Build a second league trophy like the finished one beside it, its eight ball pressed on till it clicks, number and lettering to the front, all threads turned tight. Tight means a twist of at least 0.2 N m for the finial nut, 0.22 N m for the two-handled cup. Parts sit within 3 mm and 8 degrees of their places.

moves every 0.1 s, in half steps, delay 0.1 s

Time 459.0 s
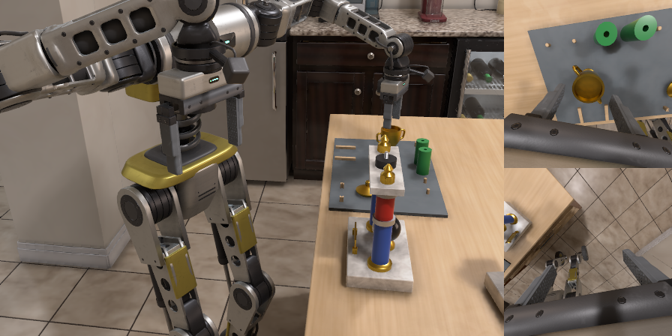C526 R481576418500600500436500423110e413546421 L594637599500600500449500414074e541557641

L503534497
L501542499
L500538500
L500524500
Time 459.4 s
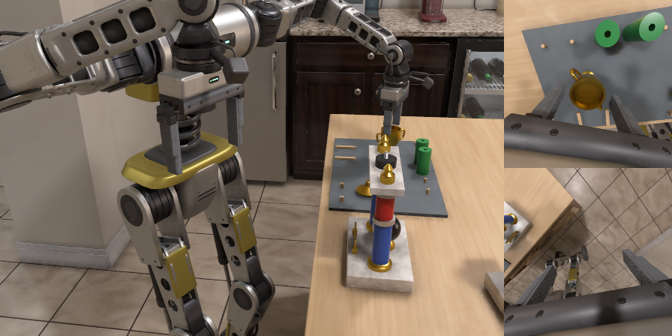C526 R481576418500600500436500423110e413546421 L594644598500600500449500414074e544558639

L501510499
hold
hold
L499500501500500500491
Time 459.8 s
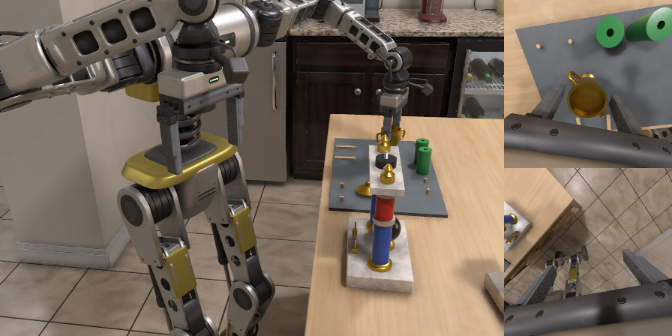C526 R481576418500600500436500423110e413546421 L594646598500600500449500414074e544558638

hold
hold
hold
L500500500500500500482
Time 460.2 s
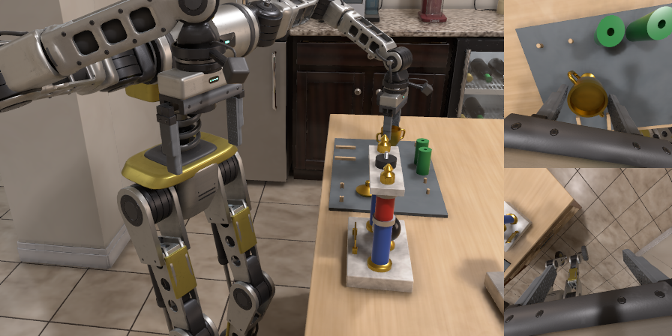C526 R481576418500600500436500423110e413546421 L594646598500600500449500414065e544558638

hold
hold
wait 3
L500486500
L498470496
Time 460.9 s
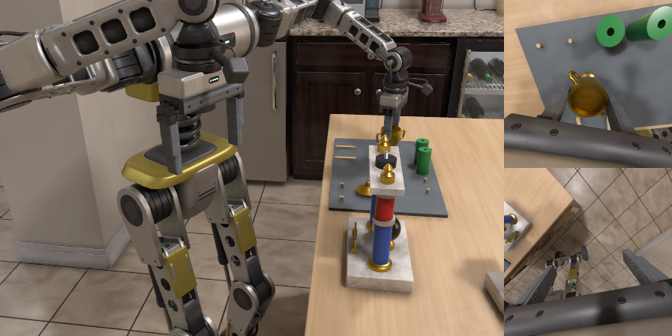C526 R481576418500600500436500423110e413546421 L594645598500600500449500414057e544558639

L490452475501490501500
L481440453503480503500
L473436432502474504500
L467438421500472503500
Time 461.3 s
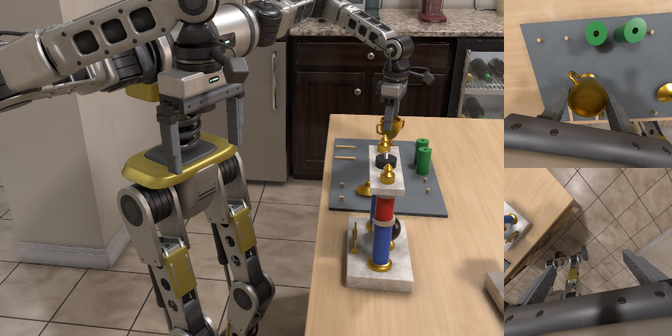C526 R481576418500600500436500423110e413546421 L591633589499600501460501408057e544557639

L464442415500472503500
L464446412502472504500
L465448411500472506500
L465448411499474504500
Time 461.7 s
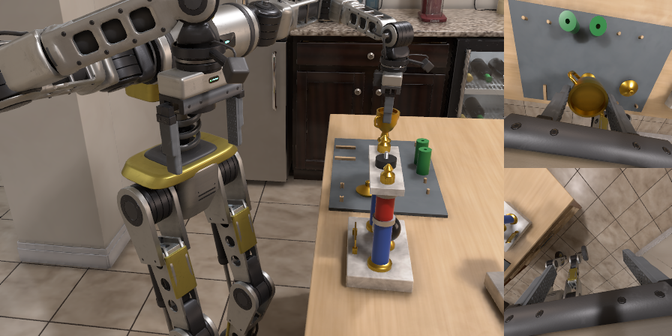C526 R481576418500600500436500423110e413546421 L583621571496600501479501402057e551559633

L462448411500474503500
L462450411500472503500
L462450411500472503500e554504438
L461448413499472501500e554496430
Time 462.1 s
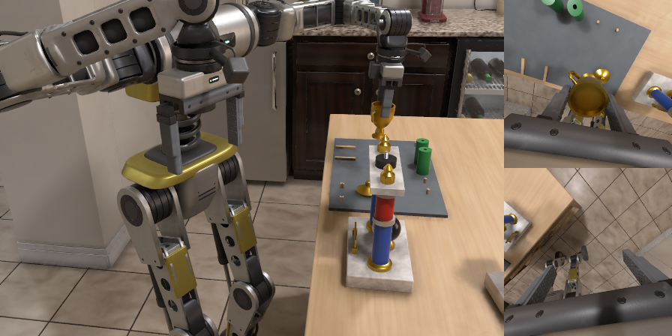C526 R481576418500600500436500423110e413545421 L575610552494600501499501400057e562562622

L459450411499472501500e551492424
L459450411499472501500
L461450413499472501500
L461450413500474500500
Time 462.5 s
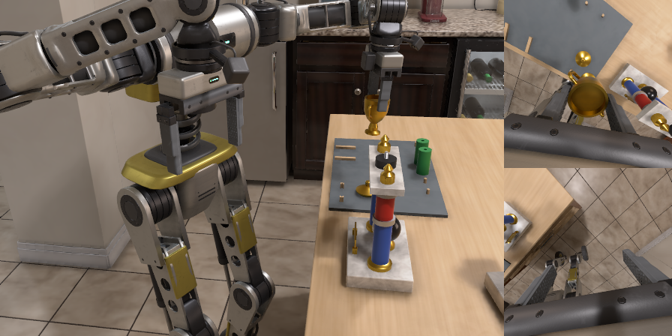C526 R481576418500600500436500423110e413546421 L566599533494600499519500402057e572560604

L459450411500474500500
L461452410499472501500
L462456408499472501500e511464399
L465458405500472500500e503450405
